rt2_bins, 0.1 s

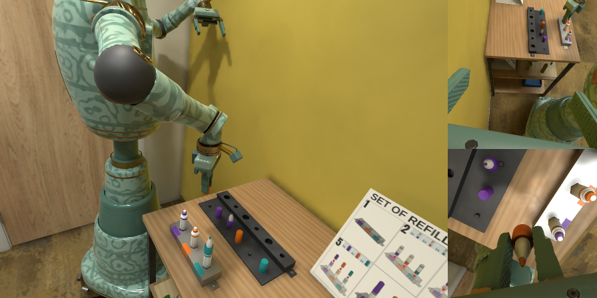R 268 -380 179, 4 1 -100, -47 -88 -3, 23. L 361 243 564, 16 -75 -64, -98 -18 -3, 110. Base. Camera 121 -985 636, 26 85 -46, 97 -23 12

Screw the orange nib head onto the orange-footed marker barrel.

0 122 115 125 128 127 159 209 128 128 128 128 128 128 0 128 128 128
